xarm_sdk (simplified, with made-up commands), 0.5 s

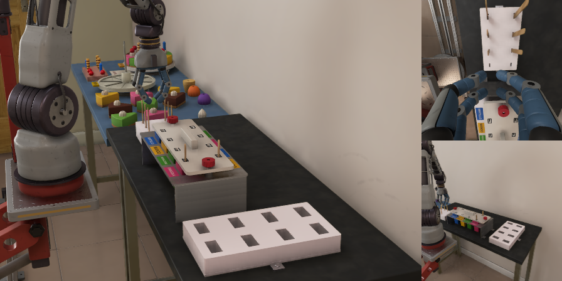R 605 257 169, 1 -1 -100, 100 0 1, 16, tips 18 -16 146, 18 16 147, -18 16 147, -18 -15 146. Camera 222 -1509 698, 28 89 -35, 95 -31 -1
arm.set_servo_cartesian([604.8, 257.0, 168.9, 179.4, 0.6, 89.8])
arm.set_gripper_position(106)
arm.move_thumb(18.4, -15.9, 146.1)
arm.move_index(18.4, 15.9, 146.6)
arm.move_middle(-18.4, 15.7, 146.5)
arm.move_ring(-18.4, -15.3, 146.5)

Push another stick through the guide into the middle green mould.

arm.set_servo_cartesian([599.9, 289.7, 147.8, 179.9, 0.0, 89.8])
arm.set_gripper_position(107)
arm.move_thumb(18.4, -16.1, 145.3)
arm.move_index(18.4, 15.8, 146.7)
arm.move_middle(-18.4, 16.0, 146.6)
arm.move_ring(-18.4, -15.1, 145.7)
